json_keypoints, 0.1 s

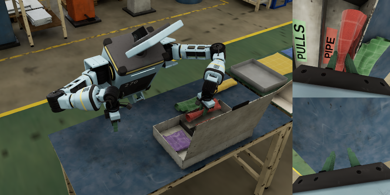R 432 -334 172, 0 0 -100, 97 -26 0, 39. L 498 229 65, -14 1 -99, -99 3 14, 25. Base. Camera 1538 -817 1272, -68 42 -61, 53 85 -1
{"right": {"points": [432.2, -334.4, 291.8, 404.1, -326.6, 171.8, 460.8, -341.6, 171.8]}, "left": {"points": [514.9, 227.0, 184.2, 475.9, 229.4, 68.6, 520.3, 228.1, 62.3]}, "base": [0.0, 0.0, 0.000]}

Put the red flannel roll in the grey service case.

{"right": {"points": [431.9, -334.5, 291.3, 403.7, -326.6, 171.3, 460.3, -341.6, 171.3]}, "left": {"points": [514.8, 227.0, 173.5, 480.4, 229.3, 57.2, 515.4, 228.2, 52.2]}, "base": [-0.1, -0.2, 0.000]}
